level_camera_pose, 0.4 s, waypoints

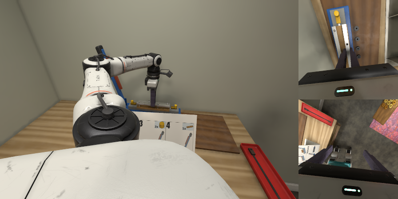R 372 106 -94, 0 100 0, 18 0 -98, 128. L 23 440 658, 0 100 0, -18 0 -98, 14. Base. Head 80 32. Camera 567, 0 53 85, 100 0 0
R593527226500600500518500402128 L506610415500600500482500402014 B500500500 E500500

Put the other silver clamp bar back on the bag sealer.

L506612415500600500482500402000
